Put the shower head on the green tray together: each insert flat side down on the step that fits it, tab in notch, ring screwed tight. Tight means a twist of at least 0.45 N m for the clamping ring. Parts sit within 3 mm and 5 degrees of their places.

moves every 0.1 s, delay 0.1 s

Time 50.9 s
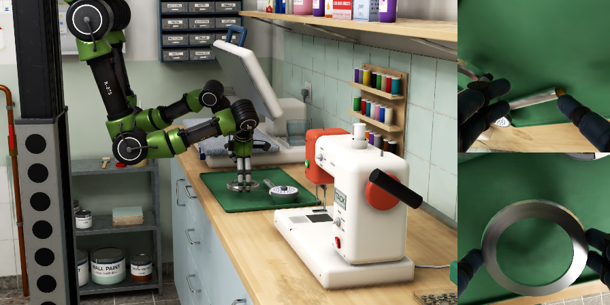C514 R512636737500600501506501400093t500444646i512555647m488555646e432600714 L510628776526587457562519576044t500531646i512470647m488470647e409604816

R562487475499499500500 L533503489511546490500
R560490476 L537505486510543491500
R549494481 L537510482507533493500
R534497487 L533514480504520495500
R518500493 L523519479
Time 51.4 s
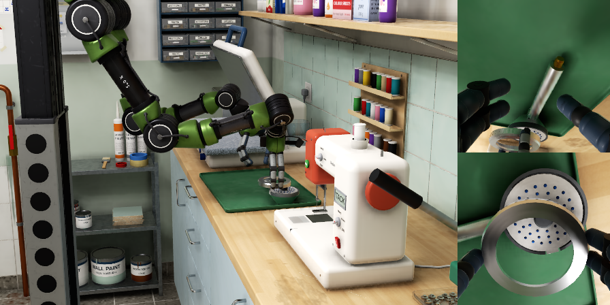C514 R535633728499600500507500400093t500444646i512555647m488555646e453590712 L523631771512591460595502532044t500531646i512470647m488470647e421601813

R508501497 L514522479500504498500
L507520482
R500500500 L503516487
L501510492
hold
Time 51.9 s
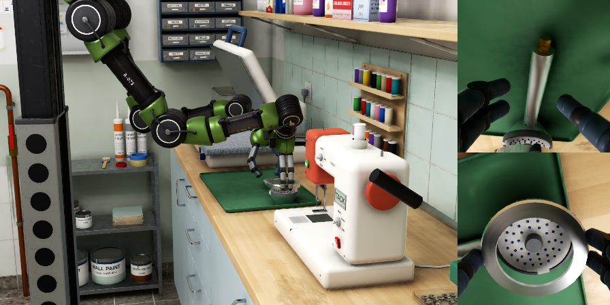C514 R539633727499600500507500400093t500444646i512555647m488555646e454589711 L528638764511591460596500527044t500531646i512470647m488470647e424599811

hold
L499500500
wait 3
L499499501
L499498502
hold
hold
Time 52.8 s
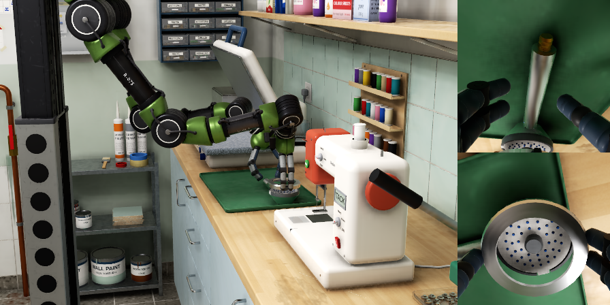C514 R539633727500600500507500400093t500444646i512555647m488555646e454589711 L529639764511591459596500527044t500531646i512470647m488470647e424599811

hold
hold
R499501501 L499502500
R499504501 L499504500
R499505501 L499506500
R499506501 L499507501
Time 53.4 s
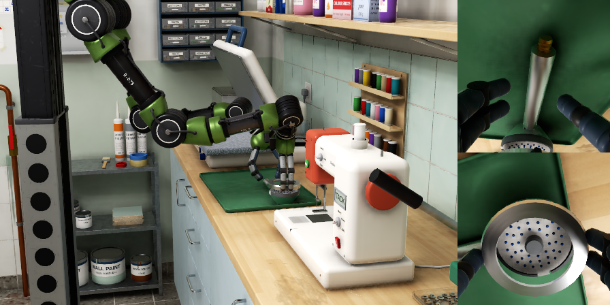C514 R539634727500600500507500400093t500444646i512555647m488555646e454589711 L529640764511591459596500527044t500531646i512470647m488470647e424599811

R499506501 L499507501
R499506501 L499507501
R499506501500500499500 L499507501
R499506500 L499507500500499500500
R499506500 L499507500
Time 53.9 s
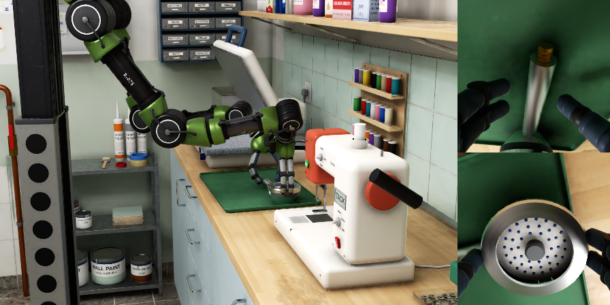C514 R539637727500600500507500400093t500444646i512555647m488555646e454589711 L529643764511591459596500527044t500531646i512470647m488470647e424600811

R499506500 L499507500
hold
hold
R499499501 L499498501
hold
